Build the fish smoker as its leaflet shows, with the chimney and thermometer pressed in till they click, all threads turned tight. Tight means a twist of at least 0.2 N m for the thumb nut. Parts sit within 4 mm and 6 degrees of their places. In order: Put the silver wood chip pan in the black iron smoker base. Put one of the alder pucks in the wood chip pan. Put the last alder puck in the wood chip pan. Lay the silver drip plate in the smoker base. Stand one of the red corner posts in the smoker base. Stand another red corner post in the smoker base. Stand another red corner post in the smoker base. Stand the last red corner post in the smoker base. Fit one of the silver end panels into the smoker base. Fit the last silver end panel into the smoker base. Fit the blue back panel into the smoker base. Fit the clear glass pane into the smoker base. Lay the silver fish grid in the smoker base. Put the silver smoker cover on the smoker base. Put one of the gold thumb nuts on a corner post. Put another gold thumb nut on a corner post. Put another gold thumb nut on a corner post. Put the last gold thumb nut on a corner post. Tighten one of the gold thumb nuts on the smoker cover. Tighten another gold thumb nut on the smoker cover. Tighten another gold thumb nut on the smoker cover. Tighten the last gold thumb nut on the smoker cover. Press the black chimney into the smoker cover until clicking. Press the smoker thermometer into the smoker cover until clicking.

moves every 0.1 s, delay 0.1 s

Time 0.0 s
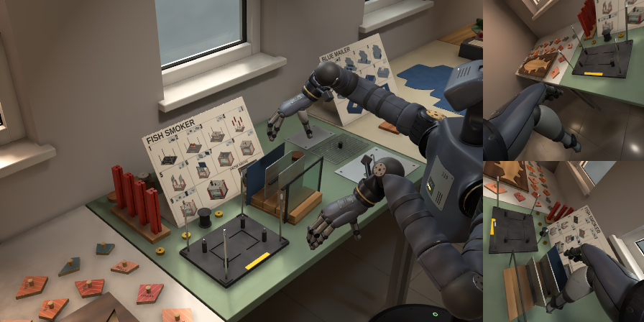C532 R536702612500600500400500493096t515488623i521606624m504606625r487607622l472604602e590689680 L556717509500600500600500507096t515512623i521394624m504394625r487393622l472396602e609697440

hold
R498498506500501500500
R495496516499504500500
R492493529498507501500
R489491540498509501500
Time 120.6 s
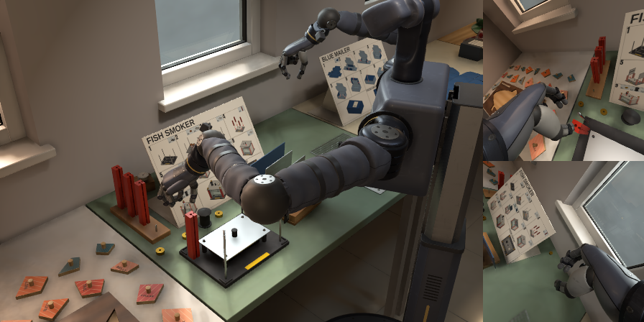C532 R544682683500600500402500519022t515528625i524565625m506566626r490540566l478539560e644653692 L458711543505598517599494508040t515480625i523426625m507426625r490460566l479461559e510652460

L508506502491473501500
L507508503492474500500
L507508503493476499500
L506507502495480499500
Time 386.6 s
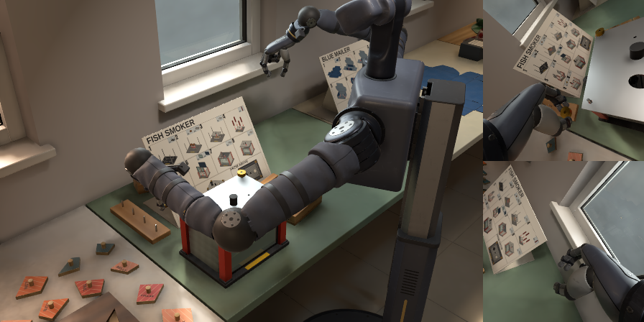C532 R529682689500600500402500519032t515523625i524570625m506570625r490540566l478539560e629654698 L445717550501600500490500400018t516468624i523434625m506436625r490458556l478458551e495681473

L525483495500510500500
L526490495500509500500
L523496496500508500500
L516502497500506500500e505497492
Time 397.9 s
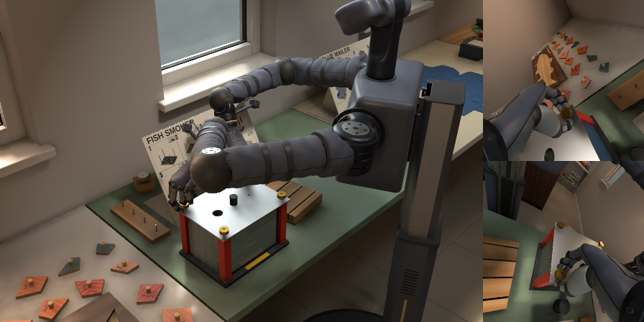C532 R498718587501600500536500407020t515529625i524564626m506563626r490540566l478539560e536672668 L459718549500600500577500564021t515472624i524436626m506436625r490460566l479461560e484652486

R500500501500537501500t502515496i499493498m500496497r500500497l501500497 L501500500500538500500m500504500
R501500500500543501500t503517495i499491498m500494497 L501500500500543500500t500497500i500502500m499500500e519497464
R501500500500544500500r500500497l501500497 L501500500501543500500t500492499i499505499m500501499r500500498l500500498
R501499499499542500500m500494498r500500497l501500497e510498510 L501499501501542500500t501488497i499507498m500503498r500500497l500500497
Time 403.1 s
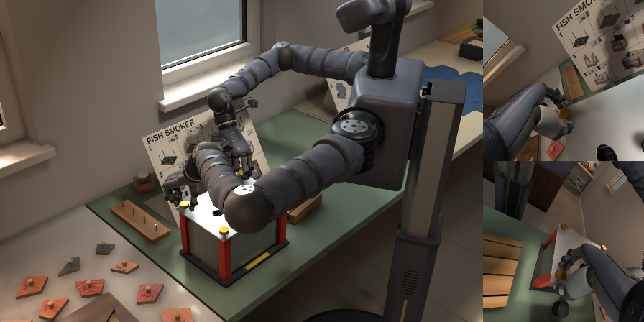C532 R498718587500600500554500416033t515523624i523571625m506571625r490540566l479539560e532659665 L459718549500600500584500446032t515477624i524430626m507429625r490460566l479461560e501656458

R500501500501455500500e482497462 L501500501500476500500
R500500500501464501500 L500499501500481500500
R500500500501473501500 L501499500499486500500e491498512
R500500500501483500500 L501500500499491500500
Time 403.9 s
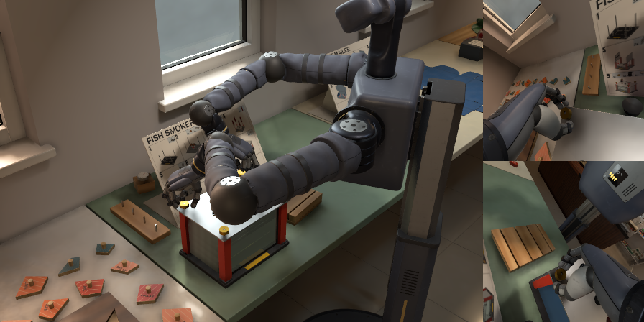C532 R498718587500600500599500483033t515523624i523571625m506571625r490540566l479539560e523659645 L459718549500600500599500487032t515477624i524430626m507429625r490460566l479461560e495657466

Rt500504500i500495500m500495500 Lt500496500i500506499m500505500
R500500501 L501500501500501500500
R500500501500501500500t500504500i500495500m500495500 Li500506500m500505500
R500500501500502500500t500504500i500495500m500495500 L500500500500502500500t500497500i500504500m500505500
R500500500500505500500t499504500i500495500m500495500 L500500500500505500500t500497500i500504500m500505500
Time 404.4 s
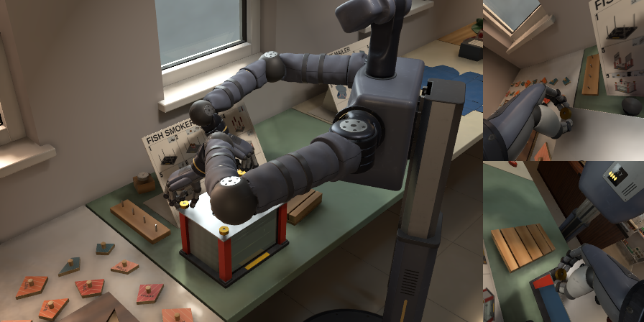C532 R498718587500600500598500482023t516527624i523566625m506566625r490540566l479539560e523659645 L459718549500600500599500485023t515473624i524436625m506434625r490460566l479461560e495657466

R500500500500510500500t499504500i500495500m500499500 L500500500500510500500t500497500i500503500m499500500
R500500500500517501500t500502500i500498500m500498499 L501500500500517500500t500499500i500501500m500501499
R500500500500525501500t501507498i499497499m500495498r500500499l500501498e507500519 L501500500500525500500t500494499i499504499m500504499r500500499l500500499
R500500500500531500500t502511497i499495498m500492497r500500497l500500497 L500500499500531499500t501489497i499507498m500507498r500500497l501500497
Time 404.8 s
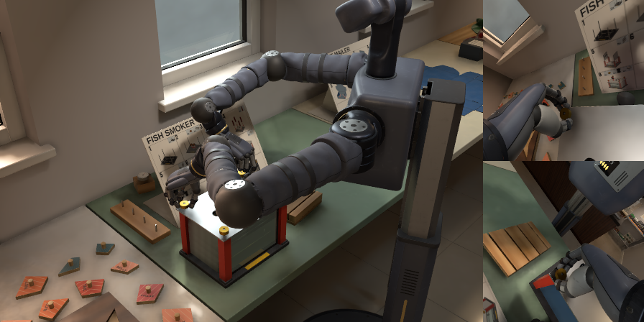C532 R498718587500600501593500463020t515529625i524563626m506565626r490540566l479539560e524660649 L459718549500600500594500466021t515472624i524437626m506436625r490460566l479461560e497657463

R500500501500536500500t502512496i499493497l501500497 L500500499500536499500t501487496i499508497m500508497
R500500501499538500500t502512496m500491496r500500497l501500497e517499533 L500500499500538500500t500486496i499509497m500509497r500500497e509493488
R500500500499537500500t501510497i499494498m500492497r500500497 L500500499501537500500r500500497l500500498
R500499500500536500500t501511497l500500498 L500500499501536500500t500487497l500500498
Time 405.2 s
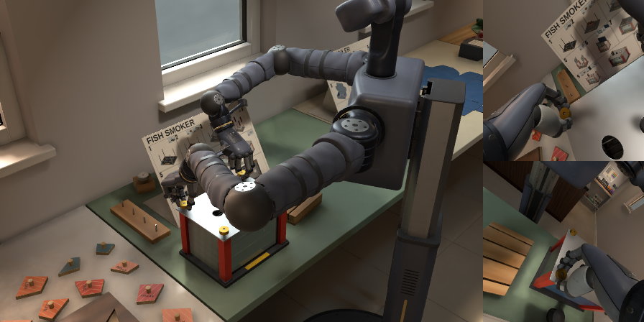C532 R498719587501600501561500420018t516531624i524563625m507564625r490540562l479539556e530660661 L459718549500600499564499423018t516470624i524438625m507437625r490460562l479461557e502654457

R500499501500535500500m499492497r500500497l500500498e518491526 L500500500501536500500r500500497l500500498
R500500501499535501500t501510497m499493497l500500498 L500500500500535500500r500500497l501499498
R500500500500535501500t502512497m499492497r500501497l500501498 L500500500500535500500
R500499500500534500500t502511497m500493497l500501498e513477514 L500500500500534499500m499508497r500499498l500499498e490514513
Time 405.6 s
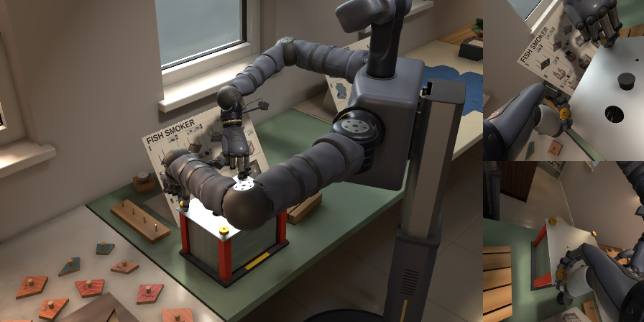C532 R498719587500600500512500401018t515530624i524563625m506564625r491540559l479539554e537657672 L459718549500600499516499401018t515470624i524438625m507437626r490460559l479460554e501654458

R500499500500533500500t501510498i499495499e509467508 L499500500500533499500
R499500500500532500500t501508498i499496499m500494498r499501498l500501499e505459500 L499500500501533500500t500489497i499505499m500506498r500499498l500499498
R500500501500530500500l500501499e503462496 L500500500501531500500
R501500501500528500500r499501499e502480497 L500500500500528500500t500488496i499506498r499499499l500499499
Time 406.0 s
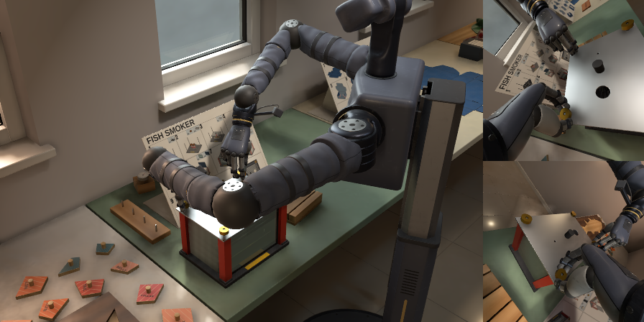C532 R498719587501600500464501407018t516530624i524563625m507564625r490541557l478541552e541643675 L459718549500600500467500406018t516471624i524438625m506437626r491459557l479459552e496659465

R501500500500527500500m500495498r500502499l500501499e503504505 L499500501499527500500t500487496i499507498m499507497r499498499
R501500500500531500500e502531509 L499500501499531500500
R500500500500536500500e500545508 L500500501500536500500t500486496m499508497
R499500501500542500500t502510497i499495498m499493497 L500500501500541500500
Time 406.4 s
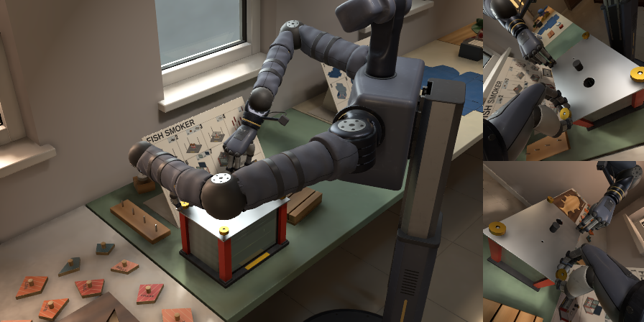C532 R499719587501600500427501431018t515530624i524563625m507564626r490543556l478542551e542644676 L459718549500600500429500430018t516471624i524438626m506438626r490458556l478458551e490660474

R499500501500548500500t502511497m499492497 L499500501500546501500m500507497e483496539
R500499500500551501500t501512496i499494498 L499500501500550501500
R500499500500552501500e472513462 L500499502499551500500
R499500500500551500500e472504457 L500499502499551500500e489492537
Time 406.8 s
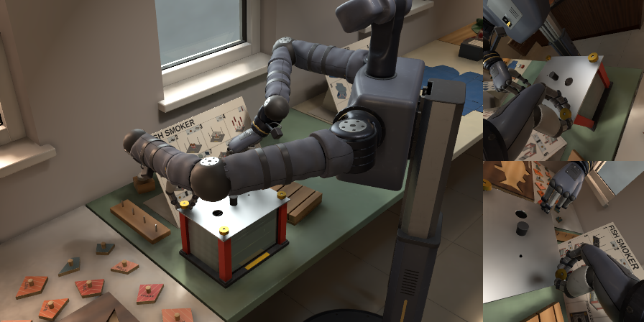C532 R498719587500600499400500496017t517531624i524563625m506564625r490543556l478542551e536656671 L459718549500600501400500492018t516471624i524439626m506438625r490457556l478458551e483659489

R500499500501550500500 L500499502499551501500e492480531
R501499500501547500500e478498458 L500499502499547501500e494479524
R501499500500541499500e483484462 L501499502499541501500e498478518
R500499501501533499500t501510497i499496499m500494498e488476469 L501499502500533501500
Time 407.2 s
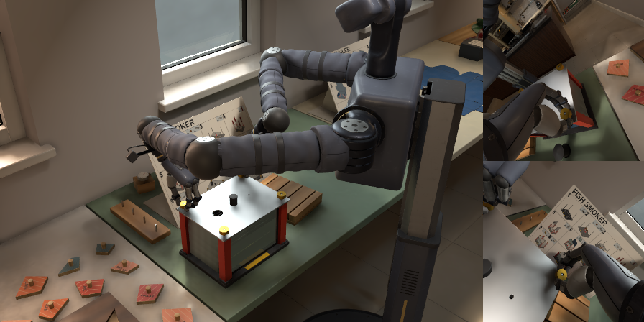C532 R498719587499600499422500563017t516530624i524562625m506563625r490543556l478542551e525658653 L459719549500600500420500560018t516471624i524438626m506438625r490457556l478458551e480654502

R501499501501525500500t501509498i499497499m500495498e493481477 L501499501500525501500
R501499500500516500500e496488485 L501499502500516500500e500496503
R501499501500507500500 L501499502499508500500t498486496i498508497
Rt500508498
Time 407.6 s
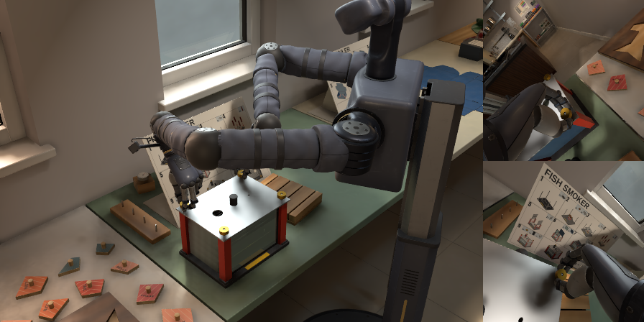C532 R498718587499600500446500584018t516530624i524562625m506564625r490543556l478542551e522651643 L459718549501600500443500582018t516471624i524438626m506438625r490457556l478458551e480650505

L501499501500500501500
Rt500510497
Rt501511497 L501499501500500500500
hold
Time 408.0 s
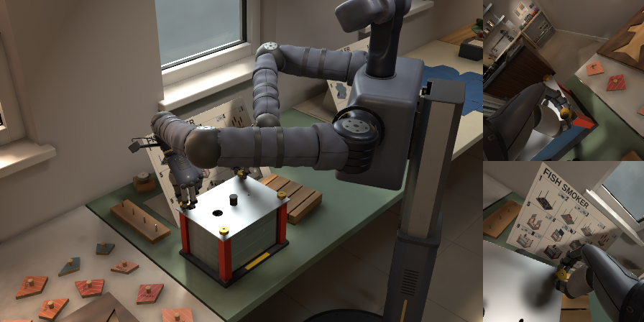C532 R498718587499600500446500584018t516530624i523562625m506563625r490543556l478542551e522650642 L459718549501600500444501583018t516471624i524438625m506438625r490457556l478458551e480649506

Rm500494498
hold
R501499501500498500500t500507499i500498500m500496499 L501499501500498501500t499491498i499505499m500504499
R501499500500493500500t500502500i500499500m500499500 L501499501500492502500t500498500i500501500m500501500
R501500501500485500500t500499500i500501500m500501500 L501499501500484502500t500501500i500499500m500499500
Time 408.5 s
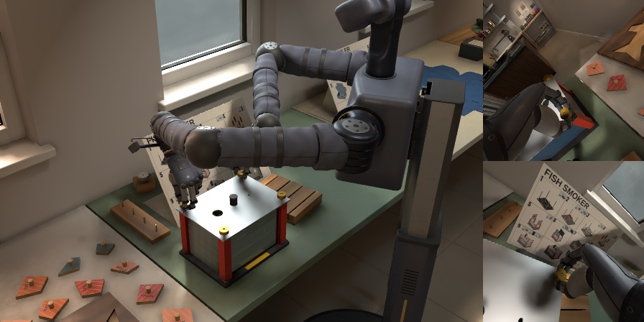C532 R498718587499600500444500583018t516530624i524562625m506563626r490543556l478542551e522650642 L459718549501600500442501582019t516471624i524438626m506437626r490457556l478458551e480649506

R501500501500476500500t500497500i500502500m500502500 L501500501500475501500t500502500i500498500m500498500
R501500501500467500500t499496500i500504500m500504500 L500500501500467501500t500503499i500496499m500497499e501504492
R500500501500459500500t499496500i500505500m500506500r500499501l500500501 L500500500500458501500t500505500i500493500m500494500r500500501l500500501
R500500500500452500500r500498504l500498504e519484538 L500500499500452500500t500504500i499493500m500494500r500500503l501502503
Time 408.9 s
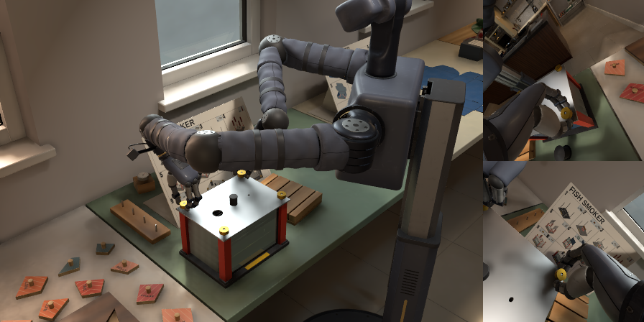C532 R498718587500600500416500554025t516526624i524566625m506566626r490543556l478542551e524647649 L459718549499600499414500551025t515474624i524434625m506434625r490457556l478458551e480651504

R500499500499448500500t499498500i500503500l500499503 L500500499501448500500m500496500r500501503l501503504e506504470
R501499500499447500500i500502500r500498506l500499504 L500500499501447500500i500499500r500502507l501503504
R501499500500447500500r500500504 L500500499500447500500l500501505
R501500501500449500500r500500504l501498504e523483525 L501500499500449500500r500500504e516499459
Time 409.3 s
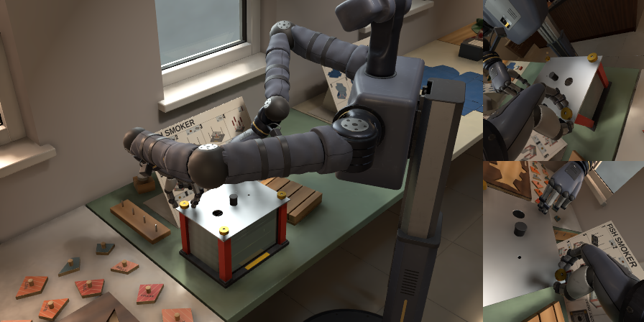C532 R499719587500600500402501479031t515524624i524570625m506570626r490541561l478541555e533641665 L459718549500600499403500476033t515477624i524429626m506429625r490459562l479461556e482653492

R500499501499455500500r500500502 L500499499501455501500r500500502l500499503
R500499500499462499500r500500502l501499503 L500500499501462501500r500500502
R500499499499468499500r500500502e501459480 L501500499501468500500
R498499500499476500500e499471483 L500500499501475500500e512496479
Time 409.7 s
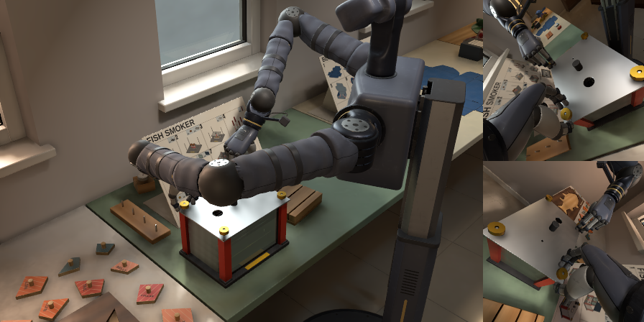C532 R499719587501600501434501425032t515523624i524570625m506570626r490541564l479539559e540632671 L459718549500600499437500422033t515477624i524429626m506429625r490459565l478461559e489653476

R496498500499482501500r500499501e499493495 L500500499500481501500
R498500501499482500500e500522513 L500500501500483501500
R499500501500477500500e502553527 L501500502500478500500
R501500501500471500500e503569527 L500500501500472500500
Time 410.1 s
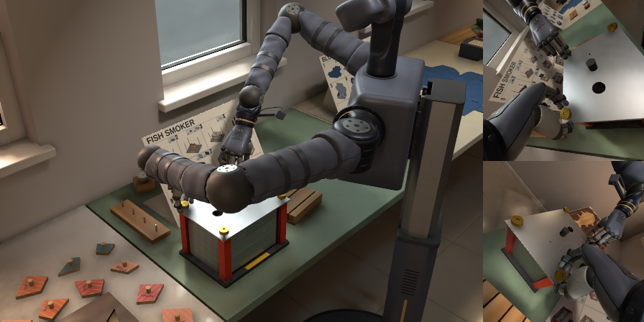C532 R498718587501600500460500408032t515523624i524570625m506570626r490540566l479539559e540628669 L459719549500600500464500407033t515477624i524429626m506429625r490459566l479461560e493651469

R500500502500468500500 L500499500500469500500
R500500501500467500500 L501499499500468500500e513489485
R500500498500467500500 L501500498500467500500
R500500499500467500500 L501500499500467500500
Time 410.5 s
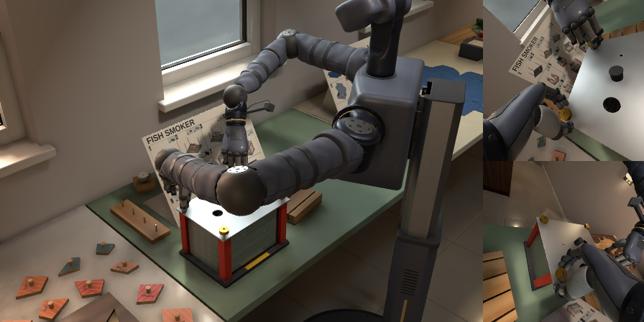C532 R498718588501600500507500400032t515523624i524570625m506570626r490540566l479539559e539651674 L459718549500600499510499401033t515477624i524429626m506429625r490459566l479461560e498648462

R499500500500468500500 L501500500500468500500
R499501500500469500500 L501500501500469500500e505502494
R500501500500468500500 L501500501500468500500e503515494
R500500499500465500500 L500500500500465500500e500521497
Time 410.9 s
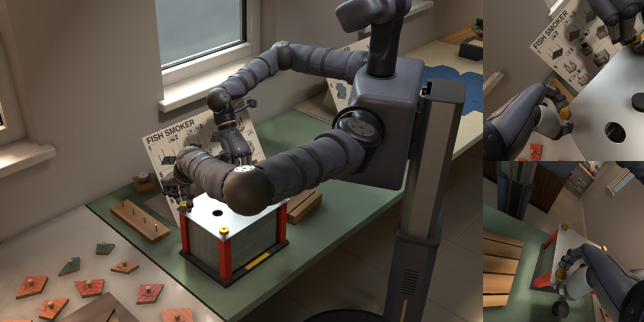C532 R498718588501600500552499415032t515523624i524570625m506570626r490540566l479539559e533658666 L459719549501600500555499416033t515477624i524429626m506429625r490459566l479461560e502646458

R500500499501463501500 L499499499500463501500e495520504
R500500500501463500500 L498499500500462501500
R500500500501464500500 L499499501500462501500
R500501500500469500500e488492472 L500500501500468500500
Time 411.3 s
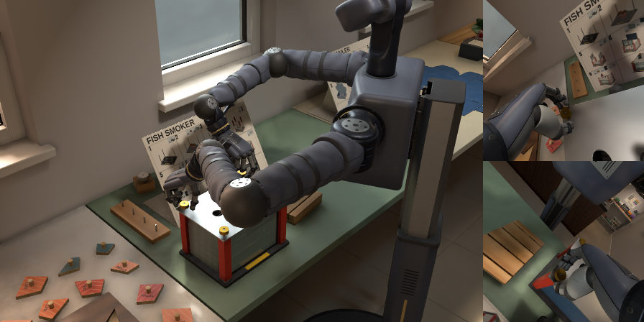C532 R498718587501600500589500455032t515523624i524570625m506570626r490540566l479539559e526659654 L459718549500600500590500457033t515477624i524429626m506429625r490459566l479461560e500653459

R500500500500476500500 L500500501499476500500
R500499500501486501500 L500500501499486500500
hold
R500500501 L500500500500499500500
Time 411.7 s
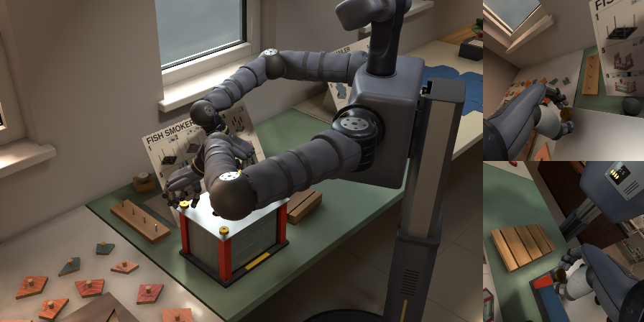C532 R498718587500600500599500483032t515523624i524570625m506570626r490540566l479539559e523657645 L459718549500600500599500486033t515477624i524429626m506429625r490459566l479461560e495654466

L501500500
hold
Rt500502500m500498500 Lt500499500i500502500m500502500
Rt500505500i500496501m500494500 Lt500495500i500506500m500505500
R500500500500501500500t500505500i500496500 L500500500500501500500m500505500
Rt500505500i500495500m500494500 L500500500500502500500i500506500m500505500
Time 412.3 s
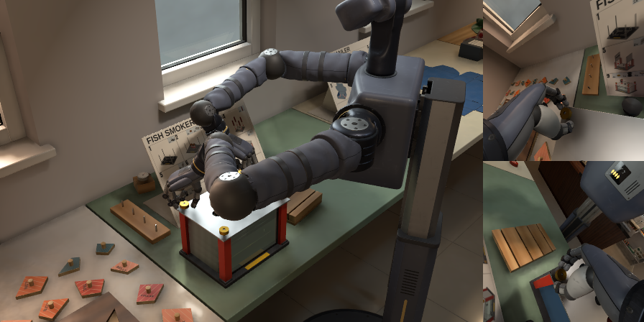C532 R498718587500600501599500483029t515525624i524570625m506568626r490540566l479539559e523657645 L459718549500600500599500487030t515476624i524431626m506431626r490459566l479461560e495654466

R500500500500502500500t500504500i500494500m500494500 L501500500500502500500t500496500i500506500m500505500
R500500500500506500500t500504500m500499499 L501500500500506500500i500506500m500505500
R500500500500512500500t500499500i500495500 L500500500500511500500t500496500i499501499m500501499
R500500501500519500500t500504499i499498499m500495498e506499516 L501500500500519500500t500497499i499504498m500503498
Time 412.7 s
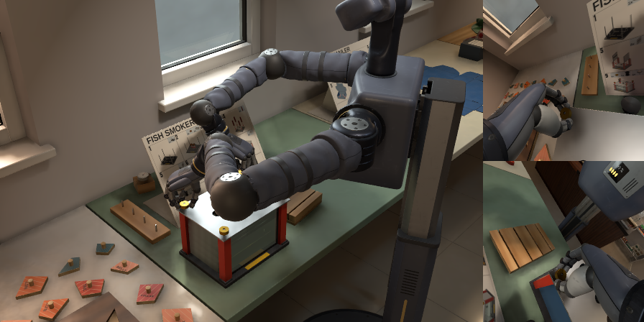C532 R498718587500600501598500478020t515529625i524564626m506564626r490540566l479539559e523657646 L459718549500600500598500482020t516471624i525437626m506436626r490459566l479461560e495654465

R500500500499527500500t501509497i499496498m500491497r500501498l500500498 L501500500500527500500t500491498i499506498m500505498r500500498l500500498
R500500500499533500500t501513496i499496498m500491497r500500497l501500497 L500500500500533500500t500487496i499510497m500508497r500500497l501500497
R499500500500536500500t501513496i499494498m499491497r500500497e515498530 L501500500500537499500
R500499501500537500500t501514496m499490497r500500497l501501497 L501500499500538499500r500500497l501499497
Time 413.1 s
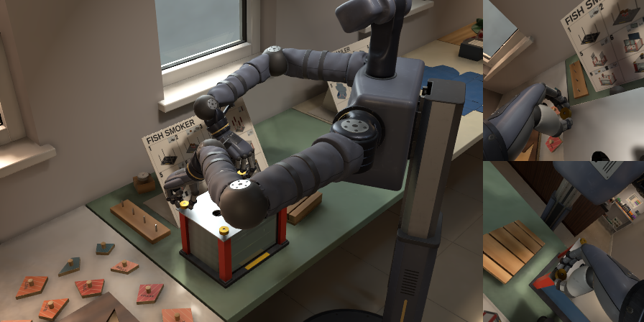C532 R498719587500600501583500444018t516530624i524562625m507564626r490540564l479539558e526658655 L459718549500600500585500447019t516470624i524437625m506437625r490459564l479461558e500655459

R500499501499536500500r500500497e517493530 L501500499501536500500i498508498r500500497e504490497
R500499500499534501500r500500497l500500498 L500500499501534500500t501487496l500500498
R500499500500534501500i499494498r500500497l500500498 L500500500500533500500r500500497l500500498
R500500501500535500500 L500500500500534500500e493510506
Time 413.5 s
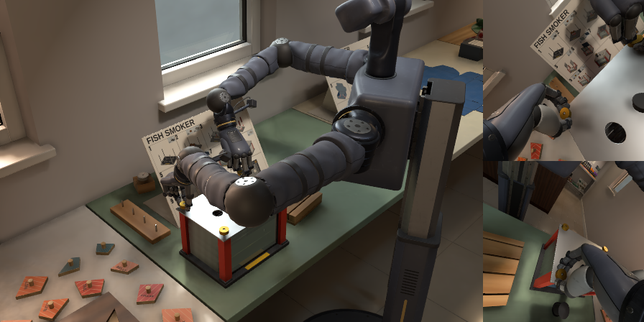C532 R498719587500600500542500409017t516531624i524562625m506564626r490540561l479540555e533655667 L459718549500600500545499411018t515470624i524438626m507437625r490459561l479460555e502651457

R500500501500535500500r500501497l500501498 L500500500500535500500r500499497l500499498
R500500500500533500500e512475512 L500500500501534500500
R500499500500531500500e507462502 L500500500501533500500
R499500501500531500500r499501499l500501499 L500500500500532500500t501490497i499506498m499506498r500499498l500499498
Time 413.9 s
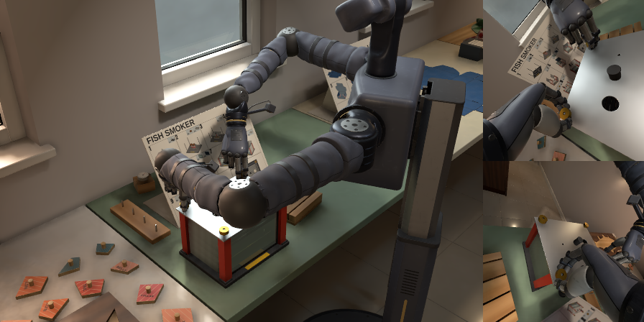C532 R498719587501600500492500400017t516531624i524562625m506563626r490541557l479540552e539648674 L459719549500600500496500400018t515470624i524438626m507437625r490459558l478459553e499655461

R500500500500528501500e501452485 L500499500500528500500t501491498m499505499
R500499500500522501500e499453478 L500500501500522500500
R500500501500519499500t500514496r500501499e499467482 L499500501500518500500i499505499r499499500
R501500501500519499500e500493496 L500500500499518500500m500503498
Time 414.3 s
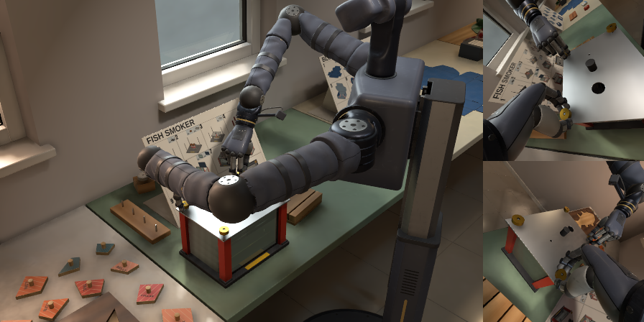C532 R498719587500600500453500412017t516530624i524562625m506563626r490542557l478541551e540628669 L459719549500600500456500410019t515472624i524439625m506438625r490458556l478458551e493657468

R501500501500523499500 L500500500499523500500t501489497
R501500501500528500500 L500500501500528500500
R500500501500531501500 L500500501500530500500
R500500500500539500500e490526498 L500500501500537500500t500488497i499507498m500505499
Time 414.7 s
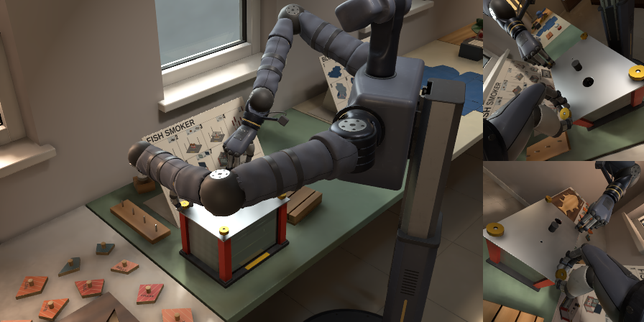C532 R498719587501600500427501432017t515531624i524562625m506564626r490542556l478541551e540631670 L459719549500600500428500430019t516471624i524438626m506437625r490457556l478458551e489658476

R500500500500547500500 L500500501499546501500t499487496i499508497m500506498e484496539
R500500500500551500500 L500500502499551501500t499486496
R500500500500553500500e473511462 L500500502499552500500e490495540
R500500500500553500500 L500500501500552500500
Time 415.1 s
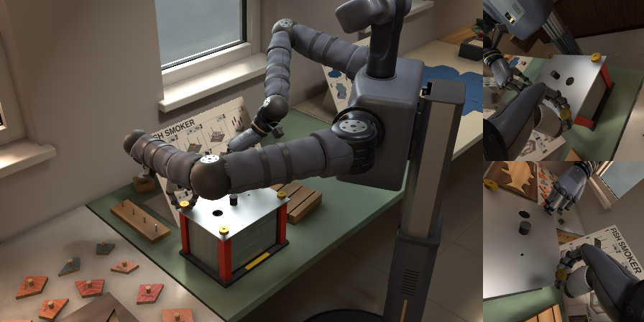C532 R498719587500600499400500491017t515531624i524562625m506563626r490542556l478541551e534641665 L459719549499600500401499488018t516471624i524438625m506438625r490457556l478458551e482658491

R500500500501551500500e477512457 L501500501500551500500e493488527
R501500500501545499500 L501500502499546500500e497481522
R501500500501539499500 L501499502499539501500e498481516
R501500500500531499500 L501499502499530501500
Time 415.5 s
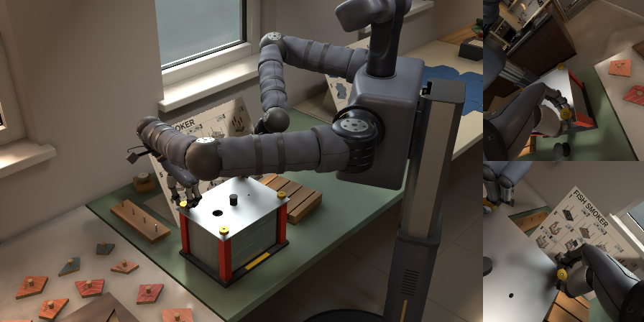C532 R498719587499600499421500561017t515530624i524561625m506563626r490542556l478541551e524646649 L459719549500600501419500558018t516471624i524438625m506438625r490457556l478458551e480653503

R501499500500522500500 L501499501500522500500e500490505
R501500500500512500500 L501499501500513500500
hold
R501499500500501500500 L501499501500501501500
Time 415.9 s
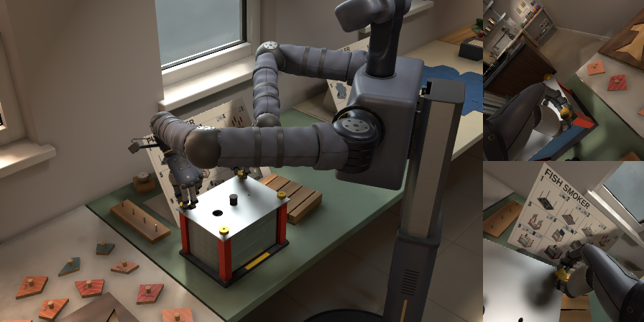C532 R498719587499600500446500584017t515530624i524561625m506563626r490542556l478541551e522650642 L459719549501600500443500582018t516471624i524438625m506438625r490457556l478458551e480649505

L501500501
Rt501512497i499496499m500492497r500501500 Lt498488496i499507498m500504498
R501500500500495500500t501505499i499498500m500497499 L501499501500494501500t499495499i500503500m500502500
R501500501500488500500t500499500i500501500m500501500r500499500 L501499501500487500500t500501500i500499500m500499500
